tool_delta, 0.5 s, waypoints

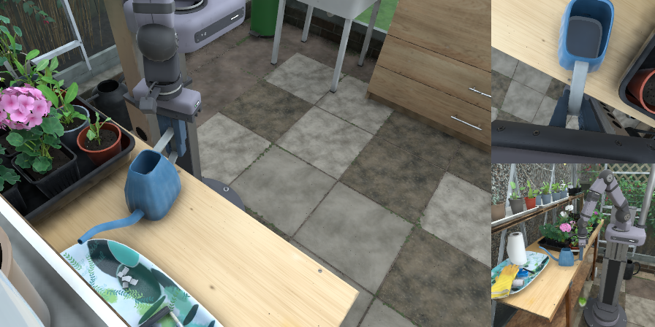R -144 609 566, 0 100 -1, -94 0 33, 18. Camera 661, 2 76 65, 100 -3 0

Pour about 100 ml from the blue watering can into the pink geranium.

R501499482500500501482
